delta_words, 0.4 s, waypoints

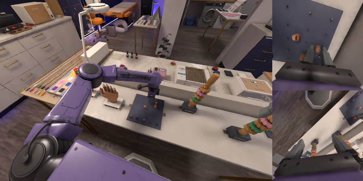R 373 224 75, 0 100 0, -65 0 76, 94. L 110 583 408, 0 100 0, 24 0 97, 27. Base. Camera 618, 0 76 65, 100 0 0

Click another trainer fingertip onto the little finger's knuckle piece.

R right 0 L left 1 down 7 tipaway 0 B500500500
